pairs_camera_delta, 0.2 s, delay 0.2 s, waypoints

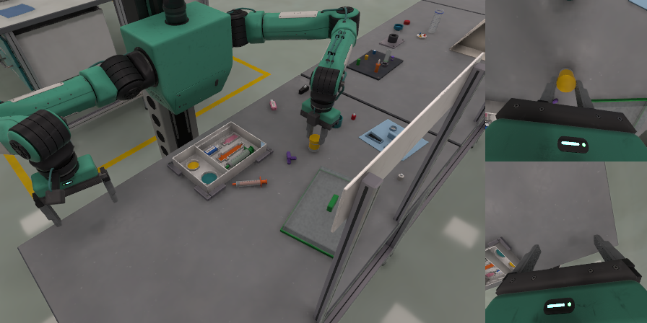R -343 101 706, 3 70 71, -86 38 -34, 110. L 237 -79 1048, 2 70 71, 70 50 -51, 38. Base. Camera 749, -3 -70 -71

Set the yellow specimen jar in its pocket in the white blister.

R: position x=+0 y=+0 z=+0 rotation rx=+0.0 ry=-0.3 rz=-0.2 | L: position x=-1 y=-11 z=-12 rotation rx=+0.1 ry=+0.2 rz=-0.2 grip=-2 | base forward=+0 left=+0 turn_left=+0.0
